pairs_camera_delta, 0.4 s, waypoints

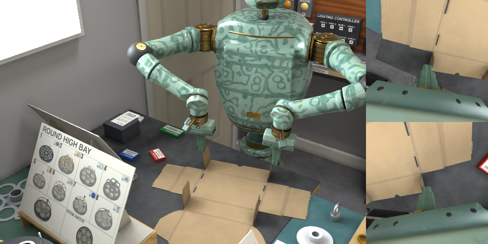R 74 101 1648, 10 87 48, -93 -9 36, 0. L 341 145 1555, -3 85 52, -93 -21 29, 0. Base. Camera 1000, -4 -86 -50

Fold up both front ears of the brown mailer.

R: position x=+56 y=+42 z=+1 rotation rx=-2.6 ry=+3.6 rz=-5.9 | L: position x=-53 y=+25 z=+38 rotation rx=+2.7 ry=-3.9 rz=+6.4 | base forward=+0 left=+0 turn_left=+0.0
